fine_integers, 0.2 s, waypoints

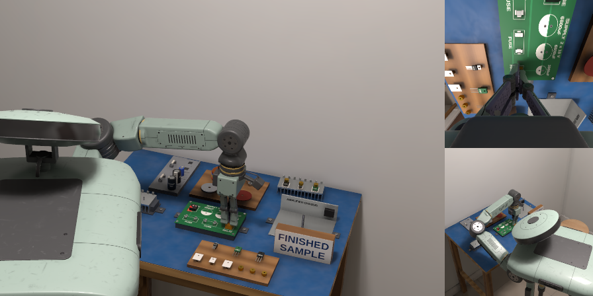R 440 -423 49, 1 -1 -100, 92 -40 1, 0. Base. Camera -1176 -224 1157, 87 -9 -48, -8 -100 4
44044,-42278,4924,26178,17190,14,0,0,0,0

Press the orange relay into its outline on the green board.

44204,-42158,5724,26175,17352,6,43,-10,-1,0
